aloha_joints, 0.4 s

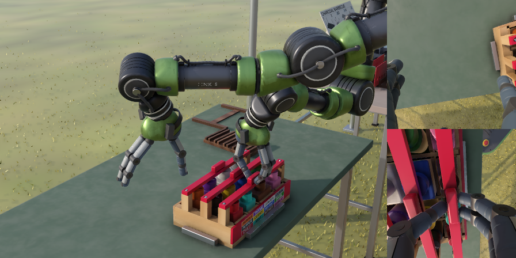R joints -33 7 104 -35 -101 -109, 472 -27 904, -4 8 -100, -67 73 9, 13, tips 0 -14 145, 12 16 146, -12 16 147. L joints -8 60 30 20 -115 32, 736 89 996, 17 -2 -99, -92 -36 -15, 126, tips 0 75 145, 12 -74 147, -12 -74 147. Torso joints 673. Base. Camera 829 1110 1529, -16 -91 -39, -98 18 -1
[-0.148, 1.055, 0.526, 0.354, -2.013, 0.562, 1.00, 0.000, 0.075, 0.145, 0.012, -0.074, 0.147, -0.012, -0.074, 0.147, -0.574, 0.128, 1.807, -0.610, -1.756, -1.902, 0.10, 0.000, -0.014, 0.145, 0.012, 0.016, 0.146, -0.012, 0.016, 0.147, 0.673, 0.000, 0.000, 0.000]

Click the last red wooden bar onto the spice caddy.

[-0.148, 1.055, 0.526, 0.354, -2.013, 0.562, 1.00, 0.000, 0.075, 0.145, 0.012, -0.074, 0.147, -0.012, -0.074, 0.147, -0.578, 0.150, 1.931, -0.632, -1.863, -1.977, 0.35, 0.000, -0.031, 0.145, 0.012, 0.031, 0.147, -0.012, 0.031, 0.147, 0.672, 0.000, 0.000, 0.000]
